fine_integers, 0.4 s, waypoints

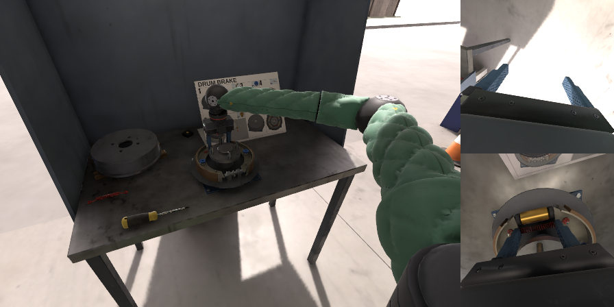R 819 -364 893, 0 0 -100, -12 -99 0, 69. L 541 537 1097, 0 0 -100, 0 100 0, 110. Base. Head -29 36. Camera 137 -40 1401, 71 -39 -59, -48 -88 0
81877,-36445,89254,31351,-1957,-45,6890,54064,53668,109677,-8,-31391,9,11000,0,0,0,-5012,6240

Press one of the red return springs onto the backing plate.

81859,-36404,89218,31339,-1956,-60,8390,54063,53668,109667,-8,-31401,-4,11000,5,1,-1,-4987,6248
